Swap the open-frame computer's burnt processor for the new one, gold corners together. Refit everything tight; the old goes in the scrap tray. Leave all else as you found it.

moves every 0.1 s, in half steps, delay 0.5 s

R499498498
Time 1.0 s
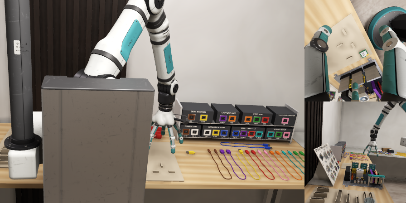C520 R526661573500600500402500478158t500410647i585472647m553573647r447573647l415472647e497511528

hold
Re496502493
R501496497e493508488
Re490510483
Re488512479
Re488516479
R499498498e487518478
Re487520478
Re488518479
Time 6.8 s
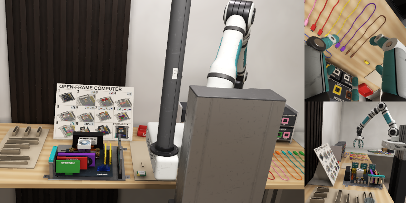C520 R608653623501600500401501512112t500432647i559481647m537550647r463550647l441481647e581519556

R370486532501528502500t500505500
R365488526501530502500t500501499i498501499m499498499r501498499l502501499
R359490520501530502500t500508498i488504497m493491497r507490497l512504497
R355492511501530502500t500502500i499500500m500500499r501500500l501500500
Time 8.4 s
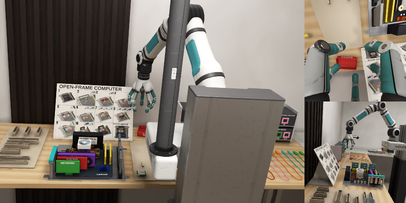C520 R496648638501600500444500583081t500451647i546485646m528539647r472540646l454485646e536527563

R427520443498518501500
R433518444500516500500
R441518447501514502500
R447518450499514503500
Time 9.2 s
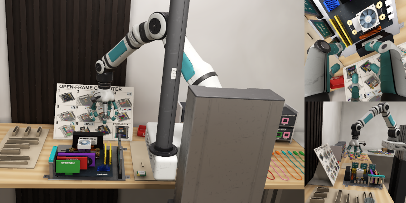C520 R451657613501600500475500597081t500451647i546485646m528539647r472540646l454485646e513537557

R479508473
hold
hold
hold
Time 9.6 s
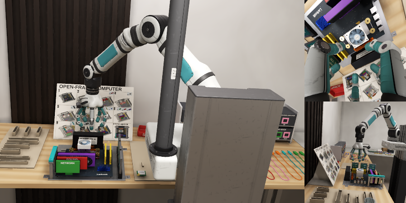C520 R442661604500600500483500599081t500451647i546485646m528539647r472540646l454485646e508539554

hold
hold
R503496498
R502494496
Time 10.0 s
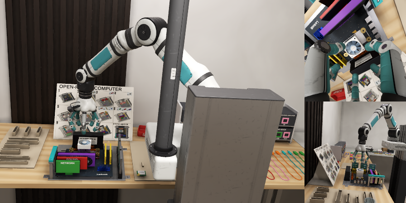C520 R437664599500600501488499599081t500451647i546485646m528539647r472540646l454485646e505541552

hold
hold
R503498498
hold
R503512498
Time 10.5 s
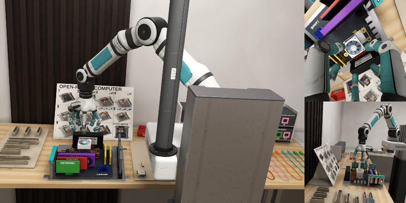C520 R437663599500600500488500599081t500451647i546485646m528539647r472540646l454485646e506540552

R502540496
R504560495
R504564495500498500500
R504554495
R502536496
R502524496
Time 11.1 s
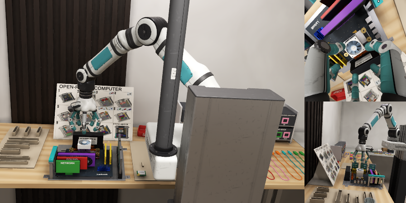C520 R437664598500600500488500599081t500451647i546485646m528539647r472540646l454485646e505541552

R503520498
R502516499
hold
hold
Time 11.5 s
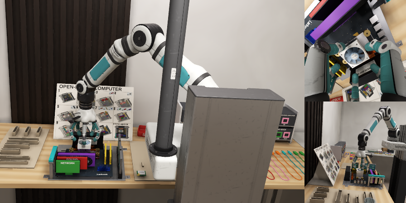C520 R437679598500600500487500599081t500451647i546485646m528539647r472540646l454485646e501548555

hold
hold
Rt500504500i497501500m498497500r502497500l503501500
Rt500505500i496501500m497496500r503496500l504501500
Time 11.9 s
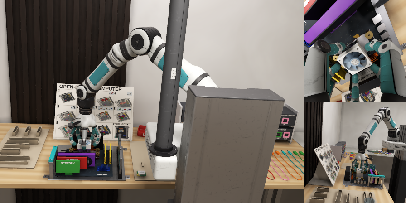C520 R437683598500600500487500599081t500451647i546485646m528539647r472540646l454485646e500551556

Rt500505500i496501500m497496500l504501500
Rt500505500i496501500m497496500r503496500l504501500
Rt500505500i496501500m497496500r503496500l504501500
Rt500505500i496501500m497496500r503496500l504502500
Rt500505500i496502500m497496500r502496500l504502500
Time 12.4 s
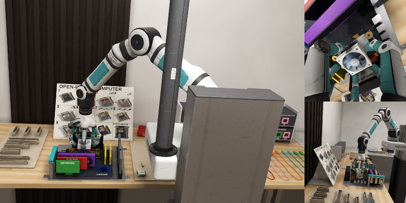C520 R437683598500600500487500599080t500451647i546485646m528539647r472539646l454485646e500551555

Rt500501500i496502500m500499500r499500500l504502500
Ri496502500r499500500l504501500
R503498498i496501500l504501500
Rt500503499i499500500m499498499r501498500l501500500
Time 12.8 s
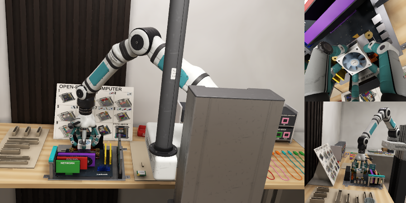C520 R437683598500600500487500599067t500459647i540487646m524534647r476534646l460487646e500551555

Rt500514495i484505494m489484493r511485494l515505494
Rt500525490i469510485m480472485r520473486l530509486
Rt500532485i460512477m476465477r524466478l538512477
Rt500531485m478467478r521467479l537511478
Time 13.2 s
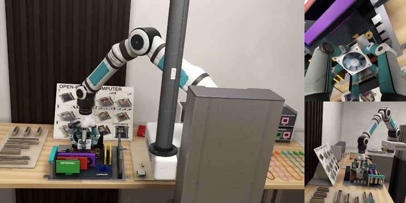C520 R437683598500600500487500599066t500459647i537488647m524533647r476534647l464489647e500551555

Rm480467479r519468480
R503496498500500500500r518468480
Rm481467479
hold
R503494498m482466479r517467480
R503488498
R503484498
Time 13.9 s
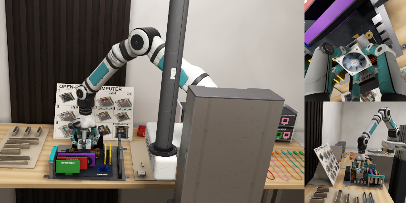C520 R437683598500600500487500599058t500462646i535490646m519531645r481531646l466490645e500551556

R502484499
R502488499m483466479r516467480l537510478
R502488499
R501478497m484466480
R501462497
R503460498r515467480
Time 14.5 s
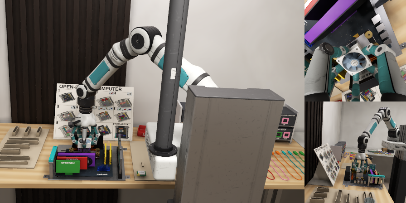C520 R437681598500600500487500599058t500462646i535489646m519531645r481531645l466490645e500549555

R503478498
Ri461511477m485465480r514466481
hold
hold
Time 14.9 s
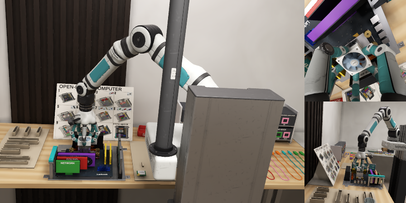C520 R437678598500600500487500599058t500461646i535489646m520531645r480531645l466490645e501548555

R525468511
R551444523m486465481
R574454535
R587484542
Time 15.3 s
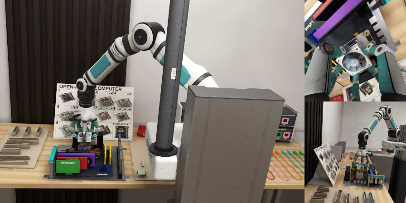C520 R437674598500600500487500599058t500461646i535489646m520530645r480530645l466489645e502545554

R590498547i461511476m487465481r513466481
R590500547
R592498546
R594496545r512466482
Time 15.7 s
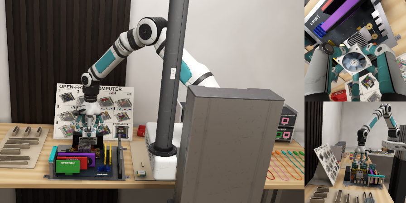C520 R444667601500600500487500599058t500461646i535489646m520530645r480530645l466489645e507540554

R594496545
R592498546
R590498547500500500500m488465482r511466482
R592498546
